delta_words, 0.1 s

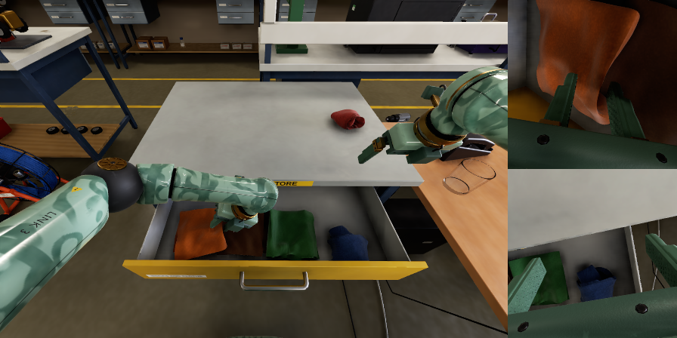R 324 335 329, 0 93 37, 100 0 0, 110. L -102 552 258, -57 82 1, 82 57 0, 34. Base. Head 0 49. Camera 1261, 0 75 66, 100 0 0

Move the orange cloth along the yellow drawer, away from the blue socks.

R right 0 L left 5 down 7 near 2 B500500500 E500500
